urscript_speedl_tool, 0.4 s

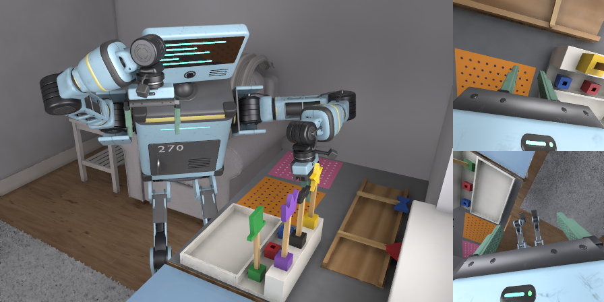R -186 401 979, 0 100 0, -98 0 -18, 110. L 272 663 1098, 19 98 -10, -49 1 -87, 40. Base. Camera 774, 1 42 91, 100 -1 0

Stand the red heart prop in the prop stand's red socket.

speedl(in_tool([0.000, 0.000, 0.000, 0.00, 0.00, 0.00]), a=5) # right
rq_move(0) # right
speedl(in_tool([0.223, -0.014, 0.028, 0.02, -0.47, 0.01]), a=5) # left
rq_move(162) # left
set_base([0.000, 0.000, 0.000])
